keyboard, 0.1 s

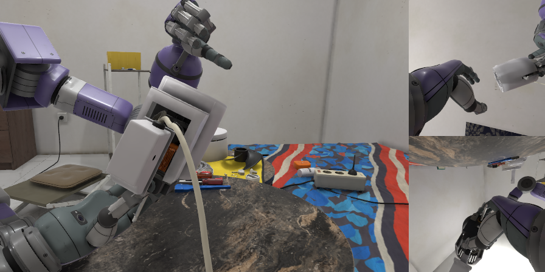R -60 135 342, 72 -69 2, 22 26 94, 75, tips 25 4 124, 21 95 126, 4 94 125, -13 92 121. L 10 -24 452, 55 42 -72, 56 45 69, 59, tips 15 -11 125, 24 -83 125, 6 -87 125, -10 -40 66. Camera 375, 0 23 97, 100 -2 0

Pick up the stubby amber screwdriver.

R> x15 L> a7 f11 w20 j1 x19 thumb 0 -2 0 index 0 4 0 middle 0 4 0
